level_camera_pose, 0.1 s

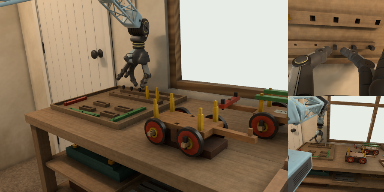R -45 287 1337, -6 100 5, -74 -8 66, 22, tips 0 -24 176, 30 122 159, 0 22 178, -30 125 157. Camera 1181, -2 26 97, 100 6 0
R489572584494600505426492566022t500500500i500500500m500500500r500500500

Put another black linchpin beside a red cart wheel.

R489573584494600505426492566022t500501500i500503497
